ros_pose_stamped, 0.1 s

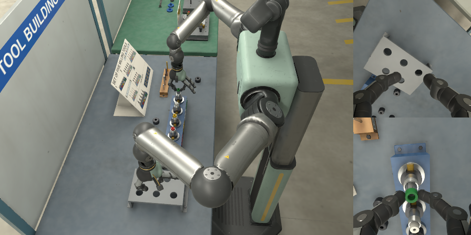R 417 -340 168, 0 0 -100, -100 2 0, 15, tips 0 -18 145, 23 90 139, 0 15 147, -23 90 138. L 452 350 315, 1 0 -100, 85 52 1, 32, tips 0 26 145, 23 -103 129, 0 -24 146, -23 -102 129. Base. Camera 259 891 1346, 9 -65 -75, -99 -9 -5
right_pose: {position: {x: 0.4166, y: -0.3401, z: 0.1675}, orientation: {x: -0.700, y: 0.714, z: -0.002, w: 0.000}}
right_gripper: {position: 0.0153}
right_thumb: {thumb_x: 0.0000, thumb_y: -0.0181, thumb_z: 0.1452}
right_index: {index_x: 0.0230, index_y: 0.0898, index_z: 0.1387}
right_middle: {middle_x: 0.0000, middle_y: 0.0149, middle_z: 0.1470}
right_ring: {ring_x: -0.0230, ring_y: 0.0904, ring_z: 0.1381}
left_pose: {position: {x: 0.4524, y: 0.3497, z: 0.3153}, orientation: {x: 0.489, y: 0.872, z: 0.001, w: 0.004}}
left_gripper: {position: 0.0318}
left_thumb: {thumb_x: 0.0000, thumb_y: 0.0259, thumb_z: 0.1450}
left_index: {index_x: 0.0230, index_y: -0.1029, index_z: 0.1287}
left_middle: {middle_x: 0.0000, middle_y: -0.0236, middle_z: 0.1464}
left_ring: {ring_x: -0.0230, ring_y: -0.1022, ring_z: 0.1294}
base: {forward: 0.0000, left: 0.0000, turn_left: 0.000}

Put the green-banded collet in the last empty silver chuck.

right_pose: {position: {x: 0.4167, y: -0.3404, z: 0.1618}, orientation: {x: -0.700, y: 0.714, z: -0.002, w: 0.000}}
right_gripper: {position: 0.0000}
right_thumb: {thumb_x: 0.0000, thumb_y: -0.0138, thumb_z: 0.1438}
right_index: {index_x: 0.0230, index_y: 0.0891, index_z: 0.1395}
right_middle: {middle_x: 0.0000, middle_y: 0.0079, middle_z: 0.1443}
left_pose: {position: {x: 0.4525, y: 0.3496, z: 0.3153}, orientation: {x: 0.489, y: 0.872, z: 0.001, w: 0.005}}
left_gripper: {position: 0.0323}
left_thumb: {thumb_x: 0.0000, thumb_y: 0.0258, thumb_z: 0.1450}
left_index: {index_x: 0.0230, index_y: -0.1033, index_z: 0.1282}
left_middle: {middle_x: 0.0000, middle_y: -0.0237, middle_z: 0.1464}
base: {forward: 0.0000, left: 0.0002, turn_left: 0.000}
